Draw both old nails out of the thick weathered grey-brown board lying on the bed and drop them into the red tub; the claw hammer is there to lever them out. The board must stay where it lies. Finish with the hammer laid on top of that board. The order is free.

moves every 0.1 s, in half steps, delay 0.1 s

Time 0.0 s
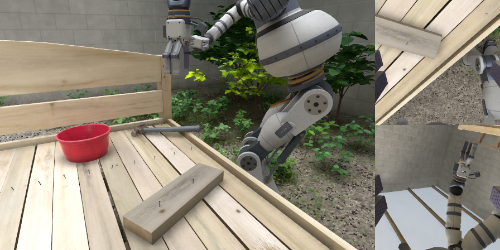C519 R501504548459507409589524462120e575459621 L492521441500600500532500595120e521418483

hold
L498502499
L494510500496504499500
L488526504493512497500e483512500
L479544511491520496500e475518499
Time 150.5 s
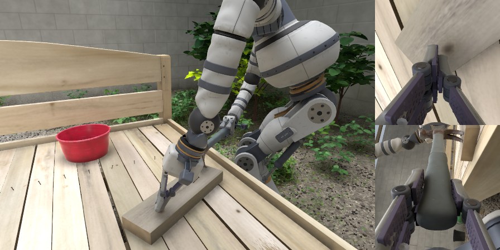C519 R537589489473488405495599489032e585549580 L483591377457590503590543507000e528475379

L530500561516528491500
L532502563518528492500
L534500568520530493500
L537500567521532491500
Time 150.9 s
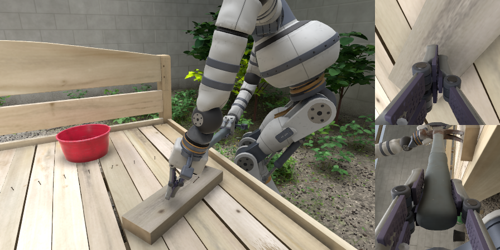C519 R537589489473488405495599489032e585549580 L489591389465591522592538493000e527473380

L535500567520530493500
L537500567520530493500
L535498567517530494500
L530496552501526492500e479492511
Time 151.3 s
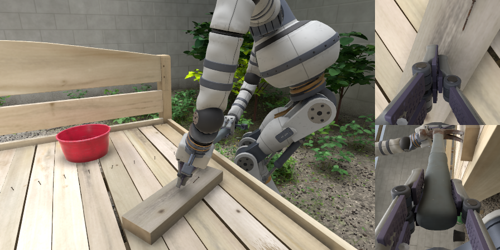C519 R537589489473488405495599489032e585549580 L496590402476589539591535478000e524473381

L521496534485518490500e475476516
L517494523473514487500
L516494519470514489500
L514494518470514489500
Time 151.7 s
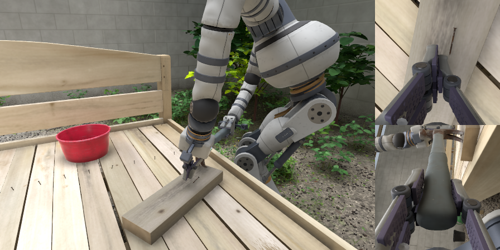C519 R537589489473488405495599489032e585549580 L499589408486596526590523463000e520468384

L515494516471512487500
L513494516473512487500e474496518
L510496512476510489500e504510495
L511498511482508491500e527526478
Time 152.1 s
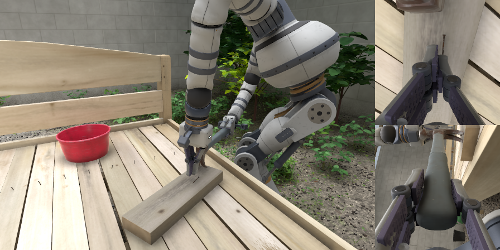C519 R537589489473488405495599489032e585549580 L502588411496600507588507452000e516467387

L509498510486508492500e530530477
L506498507491506495500e518522487
hold
hold
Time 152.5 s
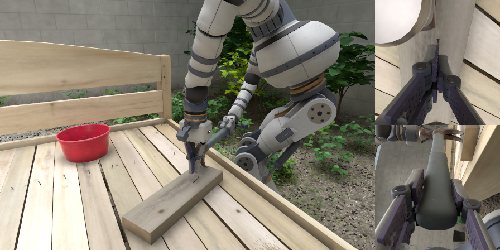C519 R537589489473488405495599489032e585549580 L503588412500600500586500448000e520471384

hold
L502506501500498500522
L503512503
L501518503500500500500e518532487
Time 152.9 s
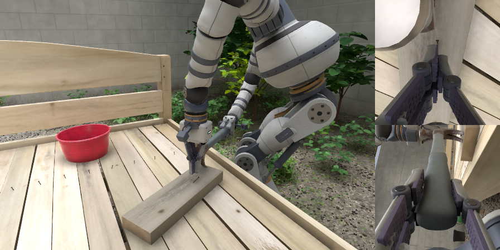C519 R537589489473488405495599489032e585549580 L504589412500600500586500449000e521473383

L500522500e520536486
L500524500e521536489
L502522501
L500516500
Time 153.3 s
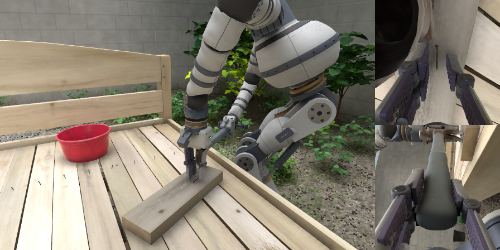C519 R537589489472488405495599489032e585549580 L504594413500600500586500449022e525480380

L500514500
L500510500
L498508499
hold
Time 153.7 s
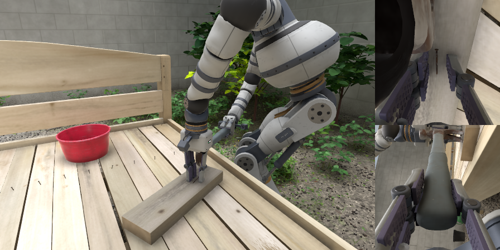C519 R537589489473488405495599489032e585549580 L504595412500600500586500449022e526483380

hold
L498506499500500500490
L498506499500500500490
L498506499500500500490
hold
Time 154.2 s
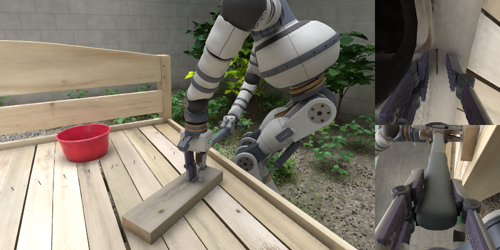C519 R537589489472488405495599489032e585549580 L504596413500600500586500449017e526483380

L500504500500500500488
hold
hold
hold
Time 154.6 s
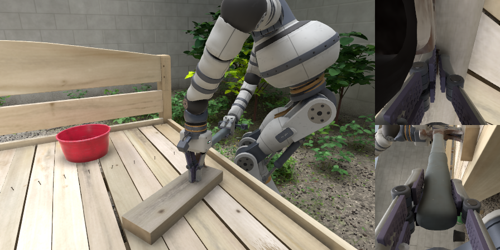C519 R537589489473488405495599489032e585549580 L503596413500600500586500449002e526484380

hold
hold
L503498499
Re500500500 L503490499e503490499
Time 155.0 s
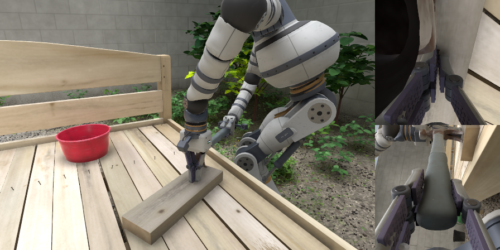C519 R537589489473488405495599489032e585549580 L503596413500600500586500449002e526483380

L503480499500500500500e500480500
L498472499e501470503
L500468500e502468501
L500466500e502464501
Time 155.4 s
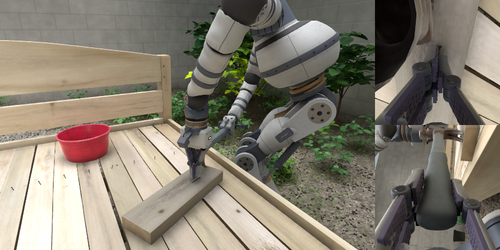C519 R537589489473488405495599489032e585549580 L504591412500600500586500449000e526478380

L500476500e502476501
hold
hold
R498502506 L503502503500510500518
